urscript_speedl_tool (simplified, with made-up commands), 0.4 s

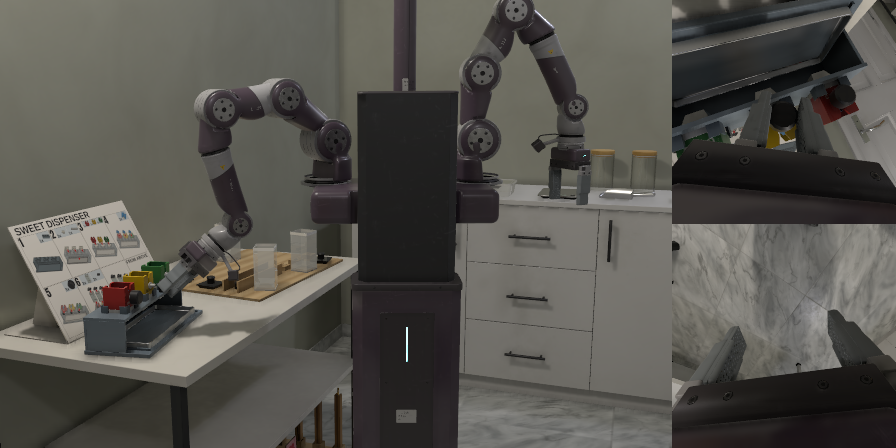R 578 293 1871, 0 100 0, -37 0 93, 94. L -400 477 1721, -72 64 -26, -15 -50 -85, 31. Base. Camera 592, 0 19 98, 100 1 0

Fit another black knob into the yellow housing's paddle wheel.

right: speedl(in_tool([0.000, 0.000, 0.000, 0.00, 0.00, 0.00]), a=5)
right: rq_move(0)
left: speedl(in_tool([-0.017, -0.001, 0.015, 0.00, 0.00, 0.00]), a=5)
left: rq_move(196)
set_base([0.000, 0.000, 0.000])
